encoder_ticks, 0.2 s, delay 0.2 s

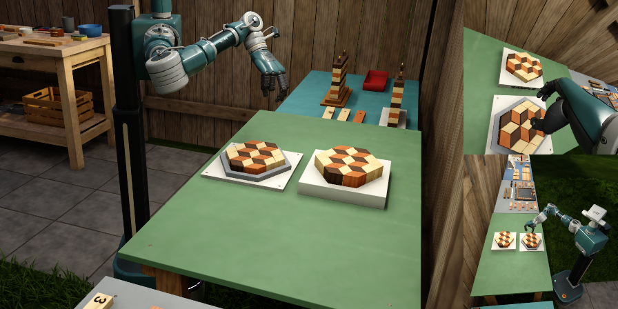R joints 83 81 -63 126 62 -107 86, 436 -365 229, 1 1 -100, 63 -78 0, 44, tips 15 17 124, 24 77 126, 7 76 125, -10 40 66, -22 39 60. Torso joints 682. Base. Camera 298 -1746 650, 1 91 -41, 100 0 1
2988,2972,1328,3487,2753,830,3030,44,15,17,124,24,77,126,7,76,125,-10,40,66,-22,39,60,682,0,0,2048

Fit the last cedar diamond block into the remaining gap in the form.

done
